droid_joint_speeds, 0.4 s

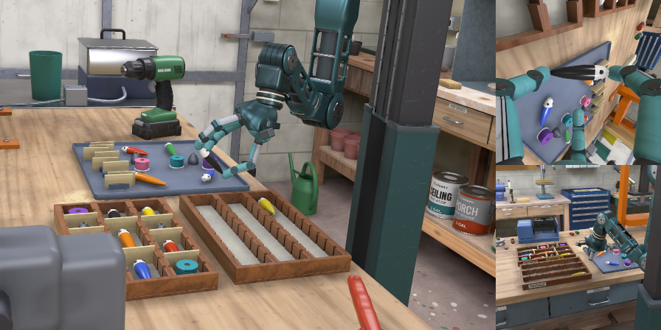R joints -46 -4 133 3 -111 66, 370 195 95, 74 -1 -68, 61 -41 68, 82, tips 0 -50 153, 45 26 153, -40 23 152. Torso joints 770. Base. Camera 538 1486 490, -18 -94 -30, -98 16 8

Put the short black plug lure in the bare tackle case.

[-0.03, 0.32, -0.18, 0.59, 0.14, 1.54, 0.47, 0.000, 0.000, 0.000, 0.000, 0.000, 0.000, 0.000, 0.000, 0.000, 0.000, 0.000, 0.000, 0.000]
